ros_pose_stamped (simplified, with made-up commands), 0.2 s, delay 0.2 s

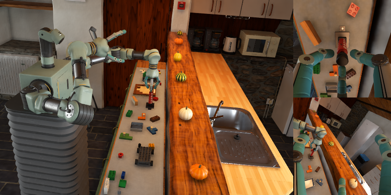R 406 -22 578, 52 85 -7, 85 -52 4, 142, tips 0 -82 147, 71 41 147, -71 41 147. L 545 476 149, 0 0 -100, 83 56 0, 39, tips 0 28 147, 24 -14 147, -24 -14 147. Base. Camera 716 -1341 960, -10 89 -44, 99 14 6
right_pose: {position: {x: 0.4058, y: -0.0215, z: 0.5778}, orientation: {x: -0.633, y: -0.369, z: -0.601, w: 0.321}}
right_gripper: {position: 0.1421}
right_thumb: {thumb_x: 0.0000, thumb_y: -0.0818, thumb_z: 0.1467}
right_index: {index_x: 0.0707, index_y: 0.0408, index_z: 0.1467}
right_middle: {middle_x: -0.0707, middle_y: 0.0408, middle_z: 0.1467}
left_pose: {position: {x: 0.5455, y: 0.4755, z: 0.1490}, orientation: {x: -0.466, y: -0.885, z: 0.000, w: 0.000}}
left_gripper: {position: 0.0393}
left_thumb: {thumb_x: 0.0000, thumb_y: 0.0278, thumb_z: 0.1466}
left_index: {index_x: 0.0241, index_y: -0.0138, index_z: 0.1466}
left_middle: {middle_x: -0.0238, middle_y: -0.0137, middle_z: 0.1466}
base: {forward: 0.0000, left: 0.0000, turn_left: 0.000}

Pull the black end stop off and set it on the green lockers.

right_pose: {position: {x: 0.4058, y: -0.0215, z: 0.5777}, orientation: {x: -0.632, y: -0.368, z: -0.601, w: 0.321}}
left_pose: {position: {x: 0.5468, y: 0.4764, z: 0.1483}, orientation: {x: -0.467, y: -0.884, z: 0.000, w: 0.000}}
left_gripper: {position: 0.0208}
left_thumb: {thumb_x: 0.0000, thumb_y: 0.0174, thumb_z: 0.1451}
left_index: {index_x: 0.0142, index_y: -0.0078, index_z: 0.1451}
left_middle: {middle_x: -0.0134, middle_y: -0.0080, middle_z: 0.1453}
base: {forward: -0.0001, left: 0.0000, turn_left: 0.000}
